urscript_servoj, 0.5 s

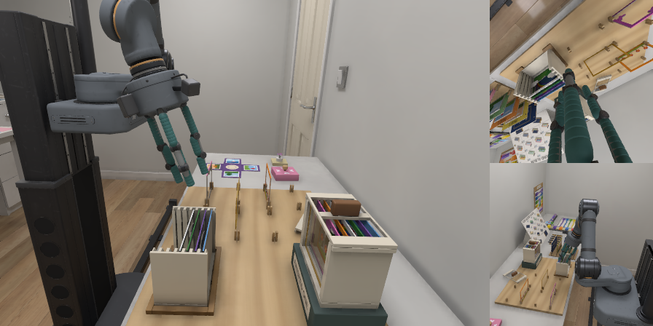R joints -17 96 32 105 18 46 58, 378 -327 193, 34 -4 -94, -11 99 -9, 50. Torso joints 819. Base. Camera 472 -834 398, 3 94 -33, 100 -2 4
servoj([-0.2960, 1.6787, 0.5651, 1.8401, 0.3192, 0.8084, 1.0173])
rq_move(156)
set_torso([0.819])
set_base([0.000, 0.000, 0.0000])

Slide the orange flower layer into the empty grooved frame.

servoj([-0.5651, 1.5616, 0.4669, 2.0027, 0.0830, 0.4566, 1.2043])
rq_move(143)
